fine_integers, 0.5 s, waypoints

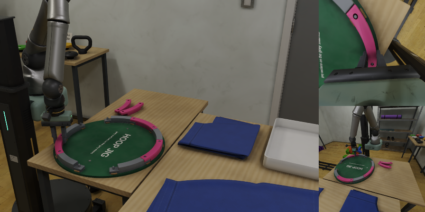R -178 -286 19, 0 -1 -100, -42 91 0, 25. Camera -1066 -1135 685, 83 38 -41, 42 -91 0
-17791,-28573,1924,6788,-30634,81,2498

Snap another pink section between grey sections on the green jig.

-17734,-28504,1824,6803,-30700,-6,3998
